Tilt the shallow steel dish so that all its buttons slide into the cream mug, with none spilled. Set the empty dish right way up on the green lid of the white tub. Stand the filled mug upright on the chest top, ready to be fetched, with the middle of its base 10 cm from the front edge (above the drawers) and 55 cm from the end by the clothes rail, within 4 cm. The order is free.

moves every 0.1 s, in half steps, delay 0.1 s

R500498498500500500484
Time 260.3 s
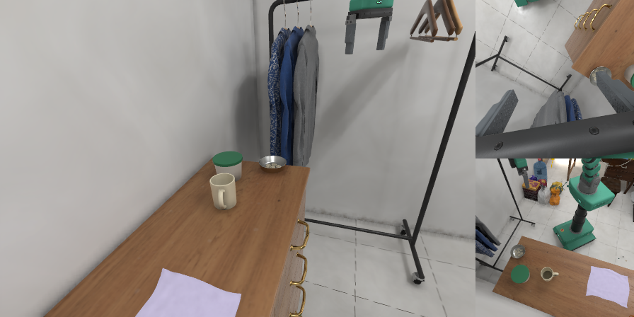C526 R591512438500600500407500462110e619447386

R490506499502498500500
R476524501504496500468
R458546501508494501500
R443562504510492501484
R433574503514488504500
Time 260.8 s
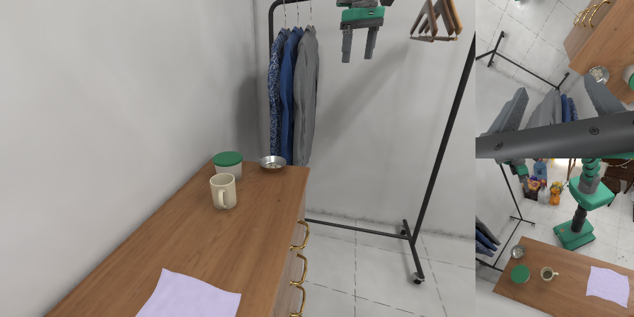C526 R583521439500600504409502458062e614451385

R427578506516486504484
R429576504518486504500
R427580508520484504484
R429580508520484504500
R431580506520484504500
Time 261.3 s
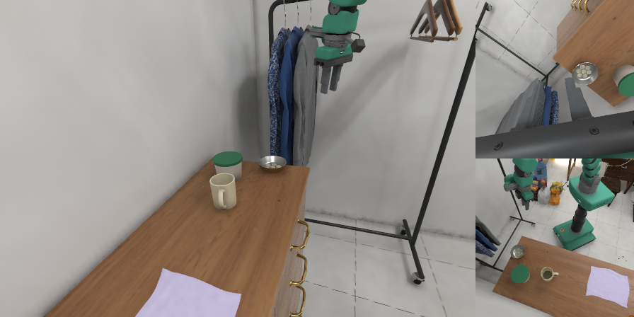C526 R564543441496598518415507447030e600460383

R431578508520482504500
R431580508520482504500
R431582508520482504500
R430580510521482506500
R430580512521482506500
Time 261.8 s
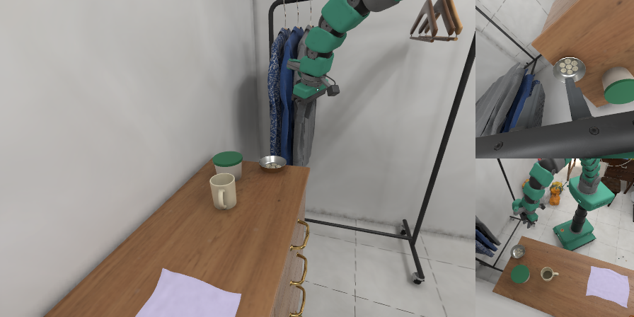C526 R546565444490594533424515436030e586474381

R432582513519484506500
R434586515518484504500
R436582515518486504500
R440584517515486506500
R443584520513488506500
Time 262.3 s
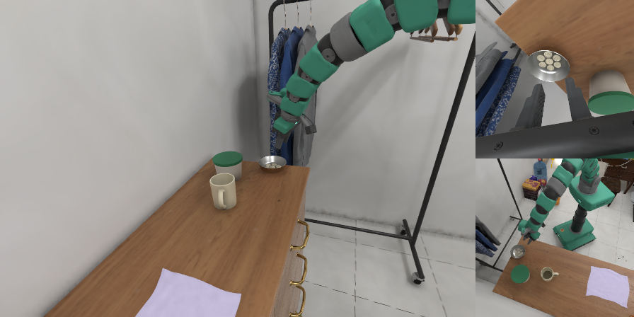C526 R528587448483588545433523430030e573495383

R453574523509492505500
R466562518
R483536512
R493516507
R502500502502498502500
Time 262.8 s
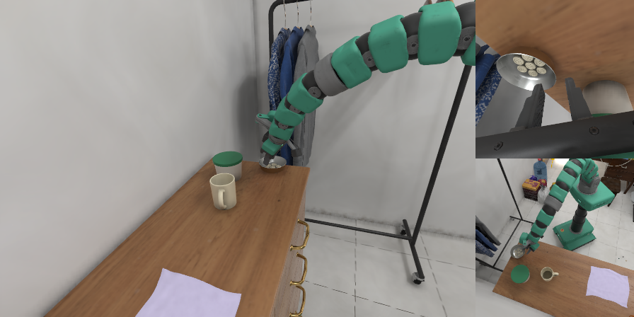C526 R520601453480585548435525428030e569509388

hold
hold
R499508506
R496526520
R493544527
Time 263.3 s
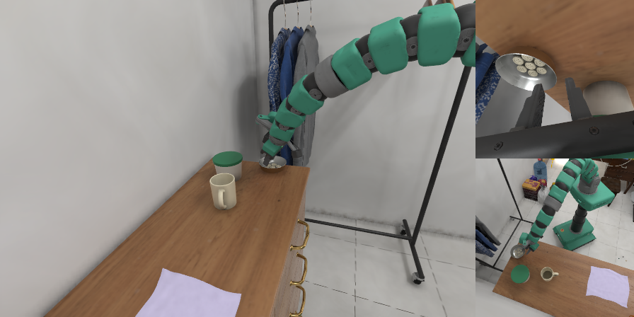C526 R520604456480585548435525428030e570512390

R489550529
R489540525
R492532517
R493518511
hold
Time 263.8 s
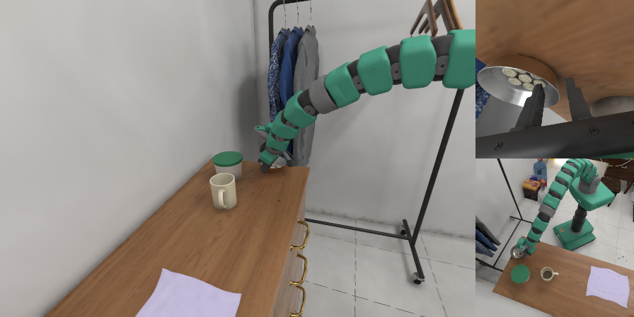C526 R518614461480585548435525428030e570524398

hold
R502498498500500500470
hold
hold
hold
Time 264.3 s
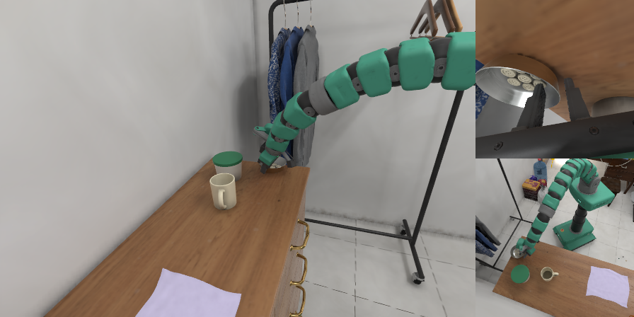C526 R518614461479585548435525428004e570524398

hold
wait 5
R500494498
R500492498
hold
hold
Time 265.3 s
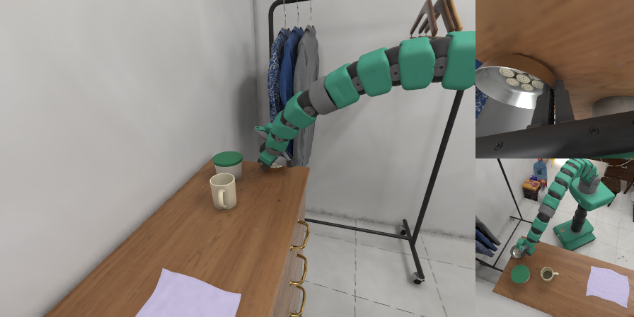C526 R518613461479585548435525428004e570523398

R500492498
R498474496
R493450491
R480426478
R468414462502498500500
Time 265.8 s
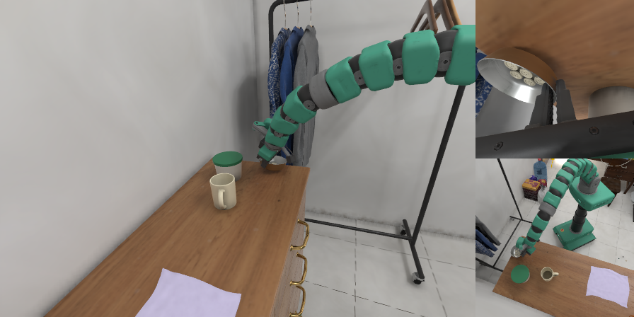C526 R515602458479585548435525428010e569517395

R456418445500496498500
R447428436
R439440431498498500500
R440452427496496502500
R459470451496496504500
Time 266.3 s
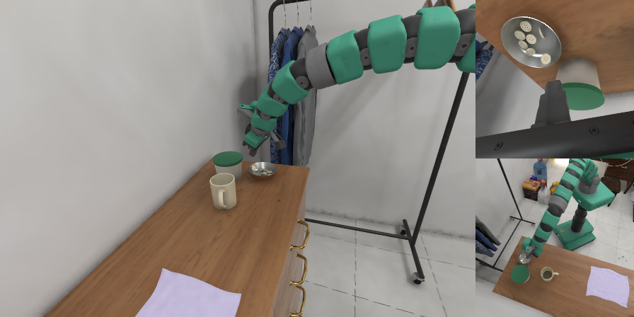C526 R502587443477585547437524426000e563506382

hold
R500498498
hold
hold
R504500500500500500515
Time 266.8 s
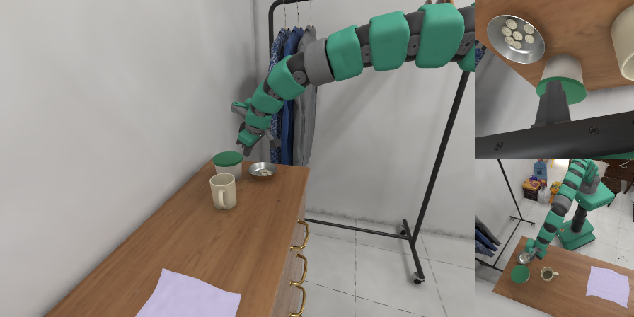C526 R500586440476586546438522425000e563506380

R514510498500498498500
R527524495498496496530
R539542494499492494500
R547554497497488492500
R538548500499490492500
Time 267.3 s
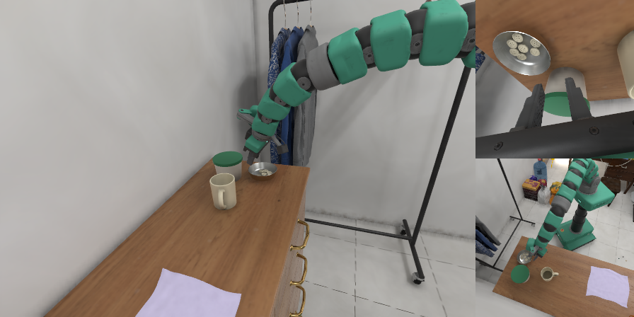C526 R508595440477587543443524421030e564507380

R524538503498494496500
R510520501
hold
hold
R500496498
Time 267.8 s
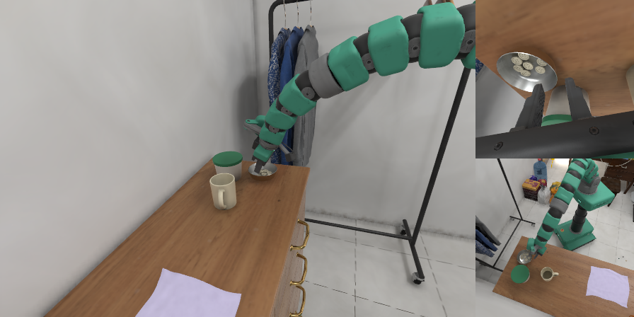C526 R511601440478588542446524420030e565509382

hold
R498508504500500498500
R494526513
R492542521
R491550523
R489542523502498500500
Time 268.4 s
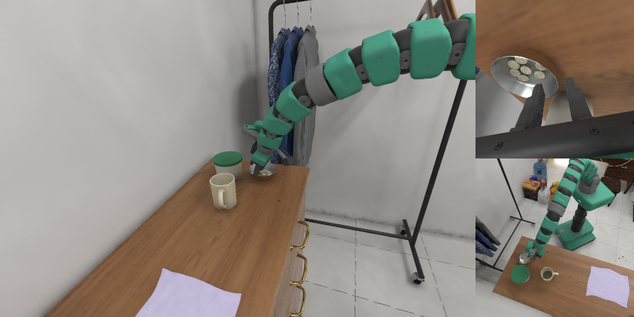C526 R509608444479588542446525420030e564518387

R490534517
R495522509
hold
hold
R500498498500500502470
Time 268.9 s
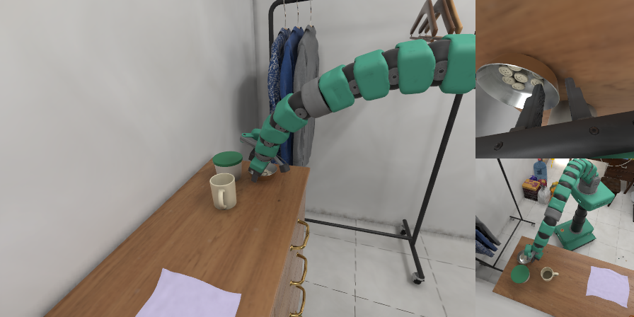C526 R508614447479588542447526419030e564523391

hold
hold
hold
hold
hold
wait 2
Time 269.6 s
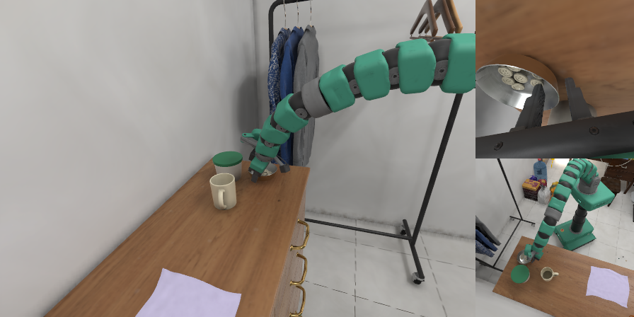C526 R508614447478588542447525419003e564523391

hold
hold
R500468498
R498438496
R493408491500498498500
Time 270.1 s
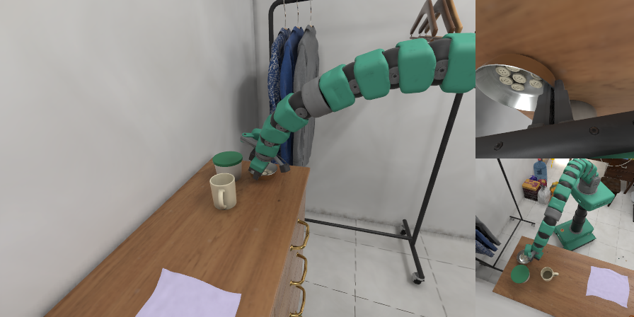C526 R507608446478588542447525419003e564519389

R488396485500496498500
R479392470500492498500
R468398458500492500500
R459410449493492505500
R456426443487492511500
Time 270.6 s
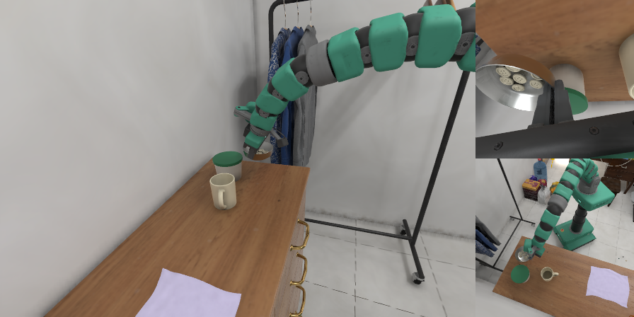C526 R501583438474588539451523416003e565502381

R456442445478492518500
R459452451473494523500
R466462460469494527500
R466468460469494527500
R470474464469496527500
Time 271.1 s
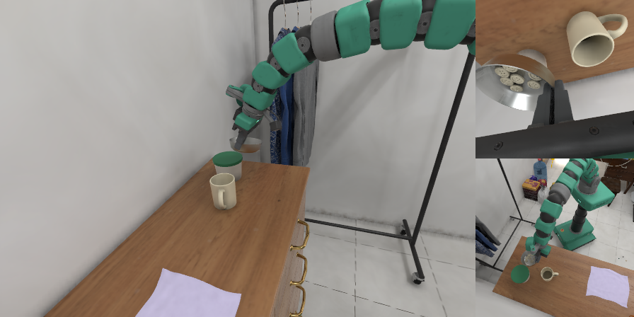C526 R492573427457588519454497411003e568494383

R472476465469498527500
R475480469469498525500
R476484467467496524500
R477486469467496524500
R477488471469498525500
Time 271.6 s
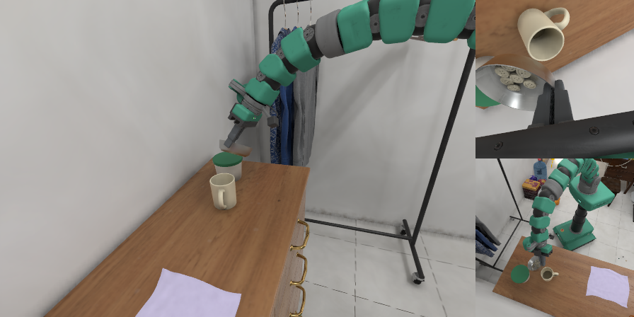C526 R484567417436576491462459417003e572495390

R477490473469500525500
R477492471469500525500
R479494473469498525500
R477498471469498525500
R475502469467500524500
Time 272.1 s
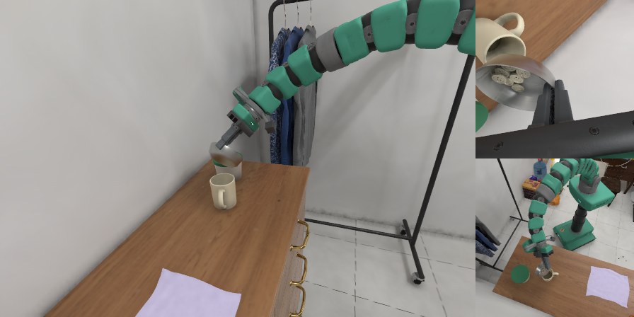C526 R478566411422557473474433431003e573503397

R473504469469500523500
R477506473476500519500
R480506478482500514500
R490500485491500509500
R497498494
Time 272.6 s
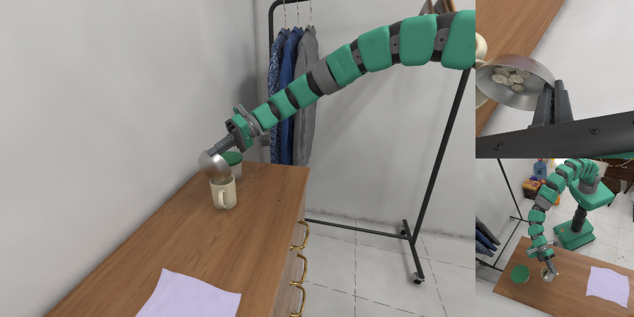C526 R472568404414536463487415448003e571513400

hold
hold
hold
hold
R504496502492500503500
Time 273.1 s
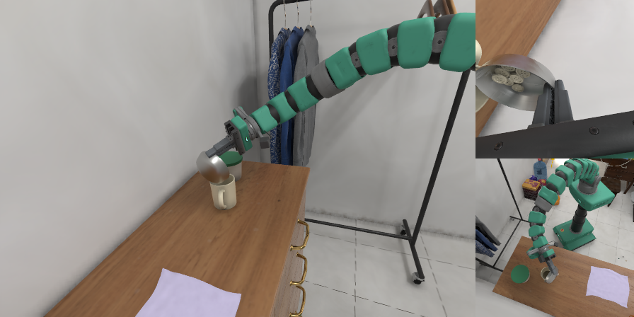C526 R472568404414535463488415448003e571513400

R507496509485500506500
R508500515479500510500
R508500517473502511500
R510500517473502511500
R510500517479500512500
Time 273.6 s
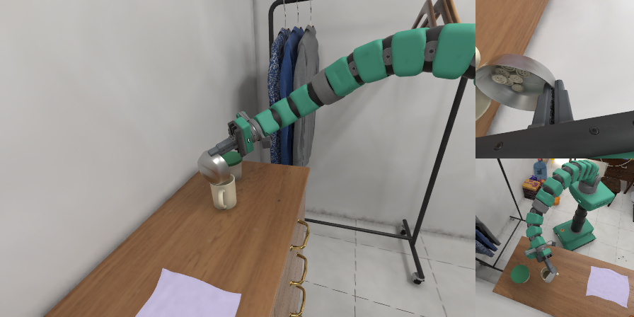C526 R474568407412523459493407464003e573522406

R509500511483500510500
R509502511485500510500
R509502509485500510500
R511500511487500511500
R511498511487500511500
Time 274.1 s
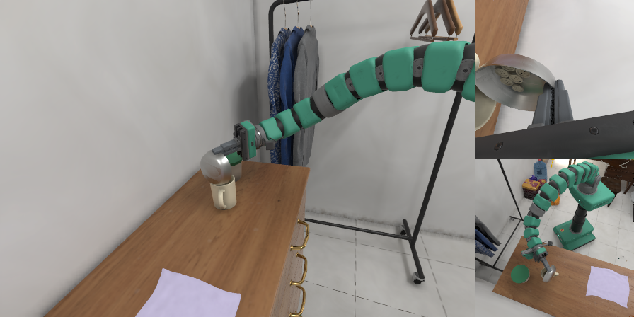C526 R476569411410506456503402480003e575531411

R511500511487500511500
R511502511485500512500
R513500511484500514500
R511500511487500513500
R509500511487500511500
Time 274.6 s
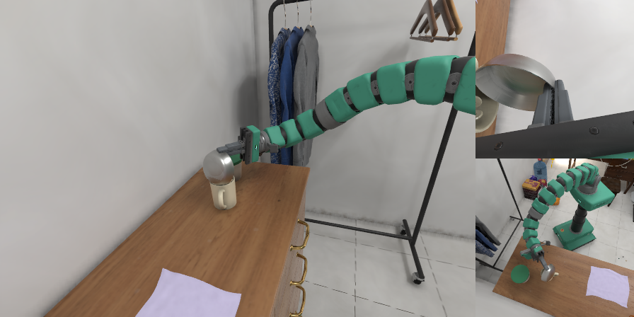C526 R479570414410493456512401492003e577541413

R506496505491500507500
hold
hold
hold
hold
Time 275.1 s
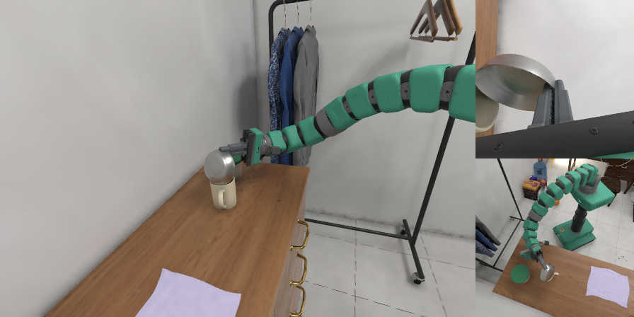C526 R480570416411487456516401497003e577544414

R500498500
R500492500504500498500
R500482500511498495500
R498474504521496490500
R497474510530496487500
R496480514534496484500
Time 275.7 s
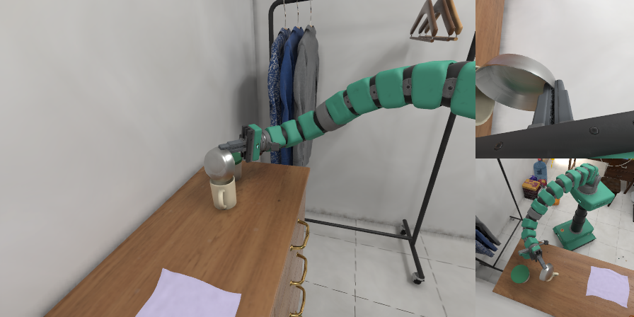C526 R479567417412499453510402483003e577537415

R498486518534496482500
R496492518534494482500
R498496516534494484500
R498500516534494484500
R496502516536496484500
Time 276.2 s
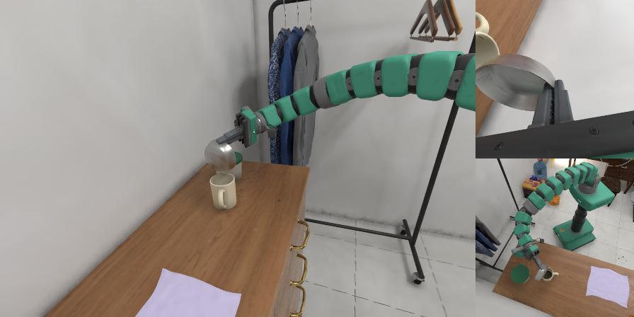C526 R478565421417528453497412453003e577527416

R498506516536496484500
R498506514536496484500
R498508514534494484500
R499510512534494482500
R498512516534496484500
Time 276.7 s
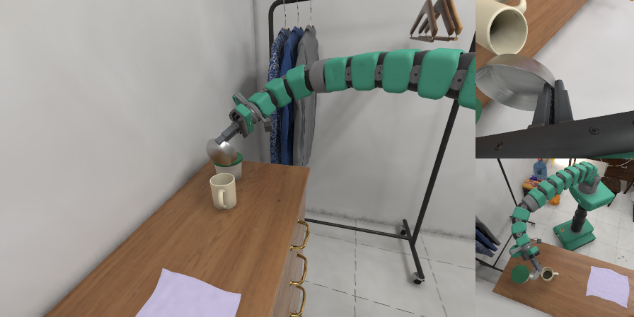C526 R477569426425555462488433427003e573522413

R502512516536496484500
R500514516536494484500
R500512516536494484500
R502518520534494482500
R504520521534494482500
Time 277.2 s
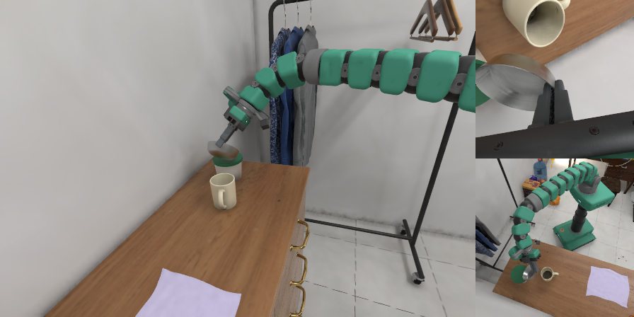C526 R478573430435573478484459410003e568519408

R502520522536494484500
R504518523536494484500
R504522523536496484500
R505524527536496482500
R505524529536494482500
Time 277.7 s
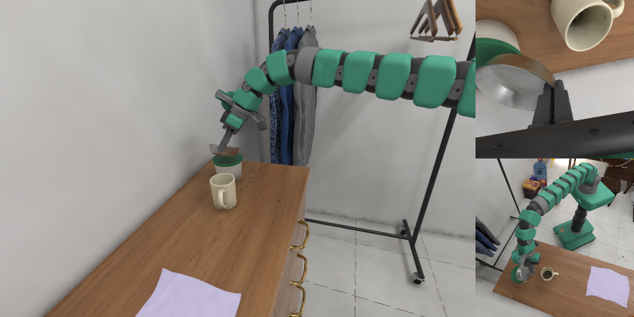C526 R479580438450587503485495401003e561520402

R504528533536494484500
R506534533534494486500
R507536529530496485500
R505536523519498490500
R503530512509498495500
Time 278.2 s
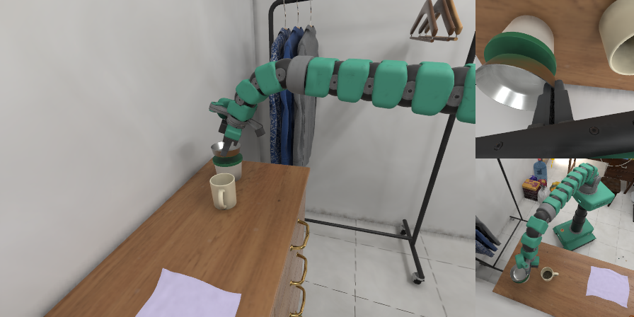C526 R480588445460589524490521403003e556525397

R503520506
R502506502502500500500
hold
hold
hold
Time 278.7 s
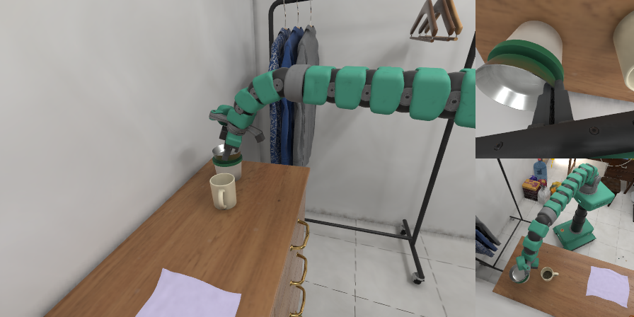C526 R480592447461589526491524403003e556527397

R500498498500500500528
hold
hold
hold
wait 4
R507486493498508502500
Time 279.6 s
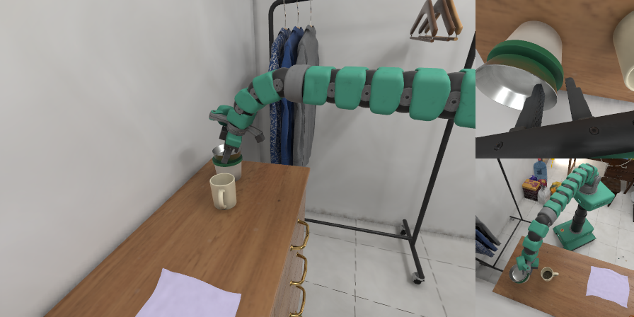C526 R480592447461589525491524403031e556527397

R512474485496516502516
R513464471494524501500
R510466463494530503532
R507468458494534503500
R507478456492536501516
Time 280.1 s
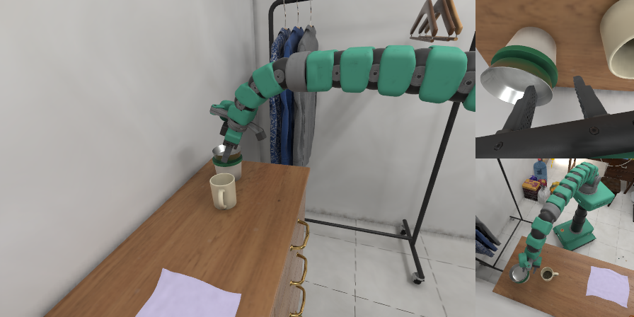C526 R483586441464589529472519406063e555513389

R503484458492536501500
R503488456492536503516
R499486458492534503500
R499488458492534503516
R499494456492536501500
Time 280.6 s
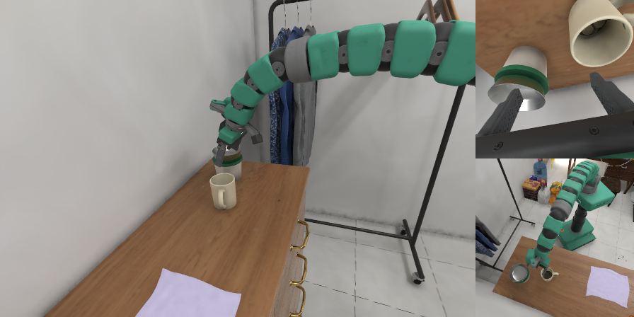C526 R483582429471590533440510421110e552506379

R501496456492536501500
R499500454492534503500
R499502454492534503500
R496506449492534501500
R493510451492532501500
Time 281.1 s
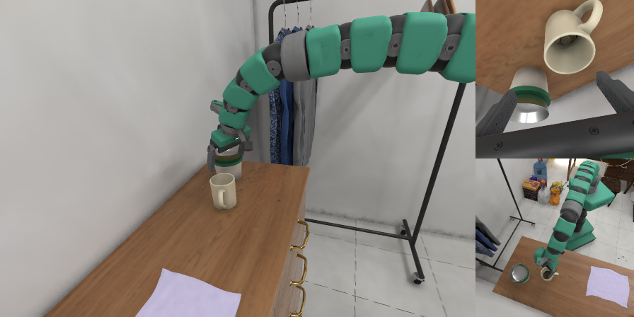C526 R483582418478592534420503441110e548505370

R493520459494526501500
R495524471496516502500
R496518485
hold
hold
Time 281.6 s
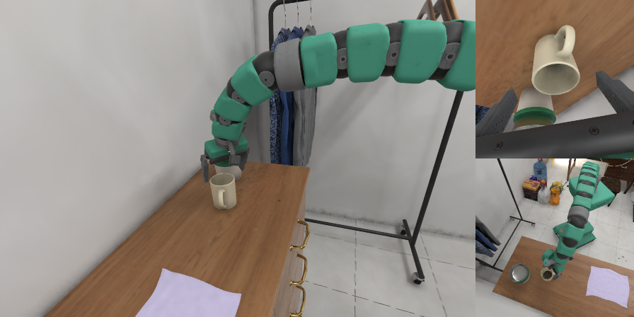C526 R481587411483593533411500455110e545508366

R502496500500500500500
R500500502
R497518508
R492542515
R489564523
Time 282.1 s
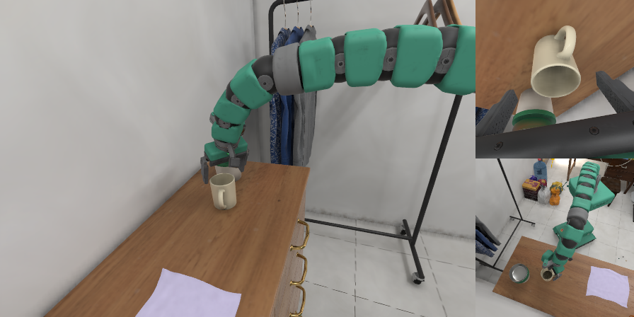C526 R480592413483593533411500455110e544512368

R487574527500500500500
R489568525
R492548517
R495522509
hold
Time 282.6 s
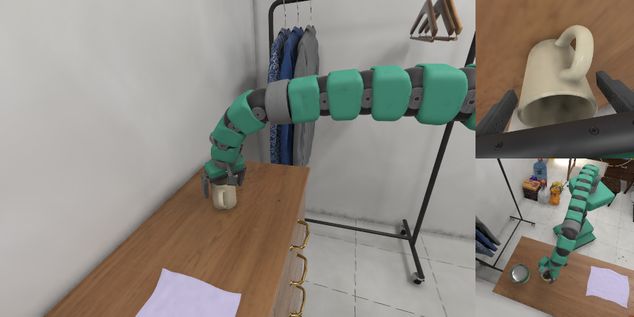C526 R478607418484593533411500455110e541527372

hold
R500496498500500500460
R500496498500500500460
R500498498500500500460
R500498498500500500460
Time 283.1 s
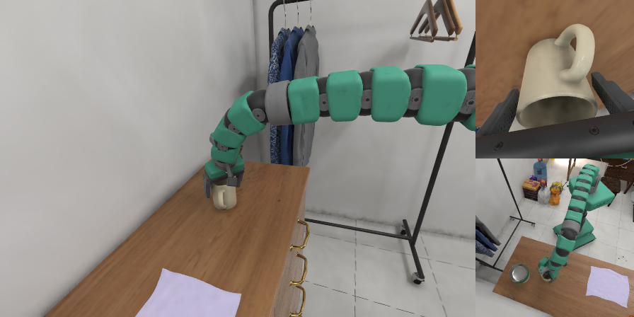C526 R478606418483593533411500455078e541527372

R500498500500500500490
R500498500500500500490
R500498500500500500490
hold
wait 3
R502480486
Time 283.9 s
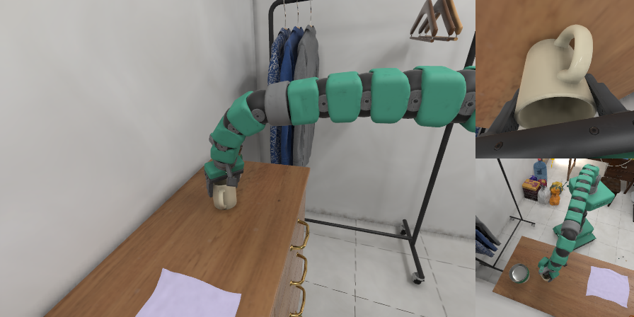C526 R478606418484593533411500455079e541528372

R504460468
R507448436
R512452411500498500500
R514466393
R515474385498498498500
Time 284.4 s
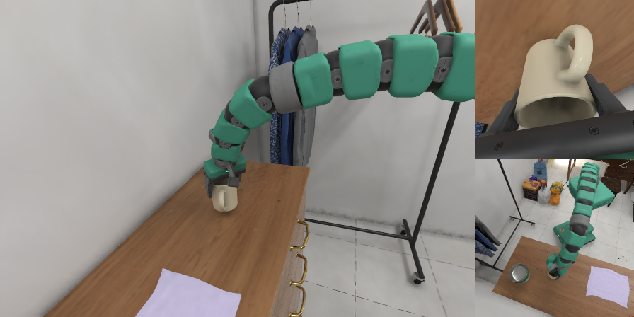C526 R480597398482593533411500453079e543511359

R513486385498498498500
R512492389498496498500
R513498385
R515504387500498498500
R515514387500498498500
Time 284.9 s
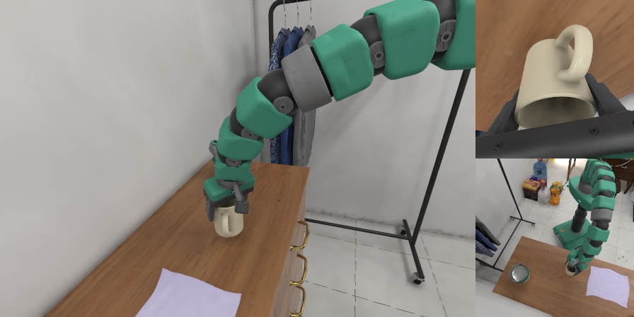C526 R484598369482593533413500451079e544504337

R510516392498498500500
R510524413498498500500
R509528439
R506528462
R502522478
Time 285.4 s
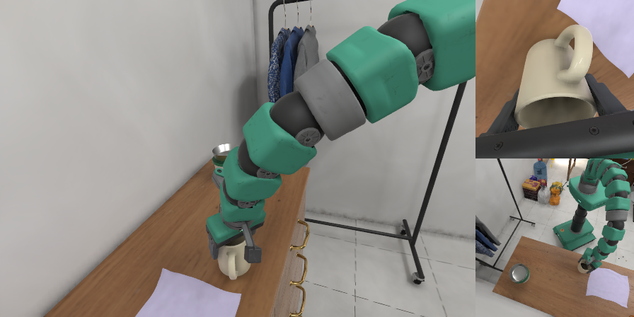C526 R486606352482593533413500450079e544506322

R501510492
R498500496
hold
hold
R500498500500500500531
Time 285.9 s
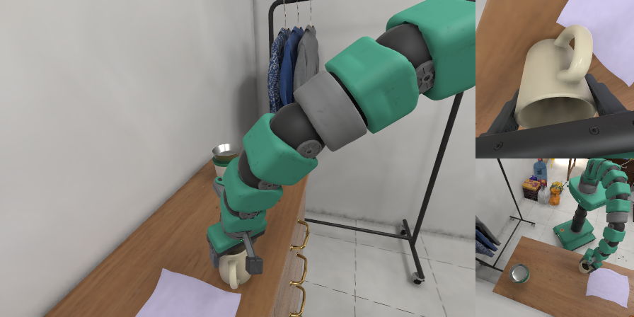C526 R486607351482593532413500450079e544508322

hold
hold
hold
R500496498
R502480496
R505460492
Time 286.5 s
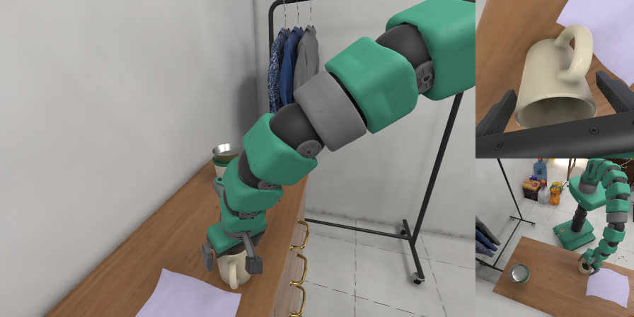C526 R486606351482593532413501450110e544507322

R505434489
R508420487
R510410487
R508412487
R506430487
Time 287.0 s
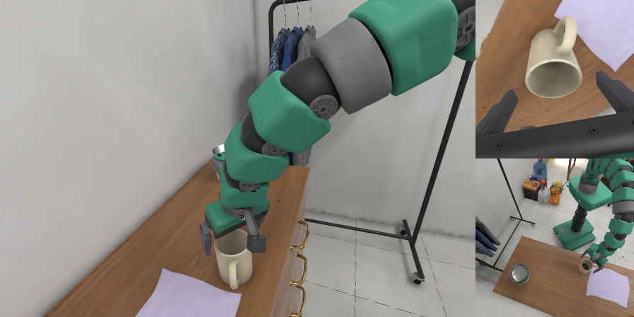C526 R488585347481593532413500450110e550492317

R507448493
R504470496
hold
hold
hold
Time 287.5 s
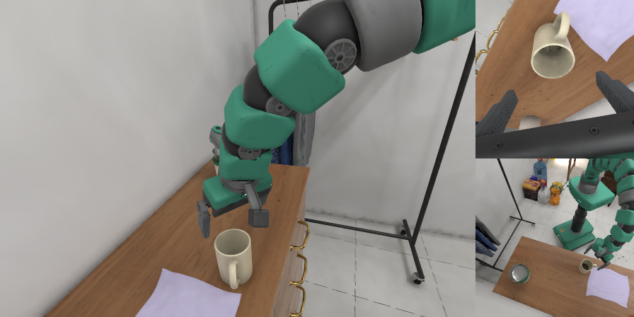C526 R489579346482593532413500450110e552488316

hold
hold
hold
hold
hold
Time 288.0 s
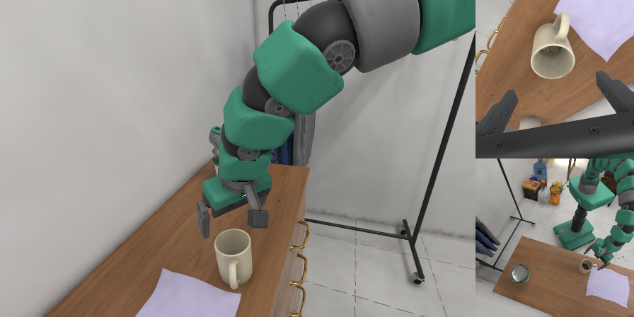C526 R489579346482593532413501450110e552488316

hold
hold
hold
hold
hold
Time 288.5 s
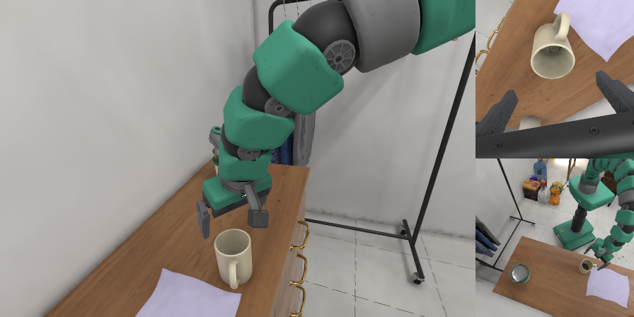C526 R489579346482593532413500450110e552488316

done
